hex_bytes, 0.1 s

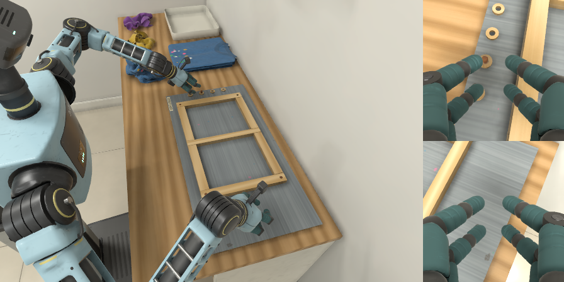R 123 640 318, 49 78 40, 63 1 -78, 18, tips 19 -17 131, 19 17 131, -19 17 131, -19 -17 131. L -76 721 977, 62 72 31, 45 0 -89, 22, tips 19 20 131, 19 -19 131, -19 -19 131, -19 20 131. Base. Camera 798, 0 75 66, 100 -1 0

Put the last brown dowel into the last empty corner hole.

800800800800800800D818008008008008008008008008008008008008317E088880581E806CD1800800800800800800800800800800800800800800800
